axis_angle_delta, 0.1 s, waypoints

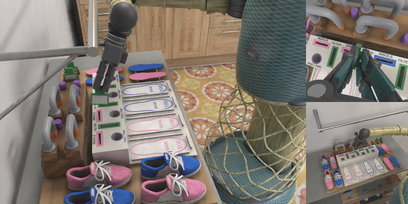R 767 -98 192, 45 9 -89, -31 -92 -25, 9. Base. Camera 971 645 721, -37 -69 -63, -88 47 0

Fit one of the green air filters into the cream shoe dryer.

position: 0.3 4.5 -0.7; rotation: 0.96 0.19 0.19 0.7; gripper: 0.0
base: 0.1 0.0 0.0
